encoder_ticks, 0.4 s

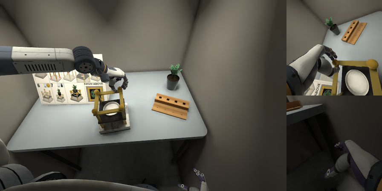R joints -50 2 0 108 -51 -3 113, 258 -201 672, 50 50 -70, 70 -71 0, 96, tips 15 -12 123, 21 106 124, 4 106 125, -13 107 122, -28 104 102. L joints 116 61 -124 116 84 -39 20, 518 212 1007, -1 0 -100, -79 62 1, 30, tips 15 -24 124, 24 -69 125, 6 -69 126, -10 -41 66, -21 -39 59. Torso joints 720. Base. Camera 127 14 1429, 65 13 -75, 19 -98 0
1475,2066,2047,3274,1468,2018,3332,96,15,-12,123,21,106,124,4,106,125,-13,107,122,-28,104,102,3364,2742,632,3373,3001,1603,2275,30,15,-24,124,24,-69,125,6,-69,126,-10,-41,66,-21,-39,59,720,0,0,2048

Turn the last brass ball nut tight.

1476,2066,2047,3272,1467,2019,3331,96,15,-12,123,21,106,124,4,106,125,-13,107,122,-28,104,102,3325,2689,685,3457,2696,1363,2912,30,15,-24,124,24,-69,125,6,-70,126,-10,-41,65,-21,-39,59,721,0,0,2048
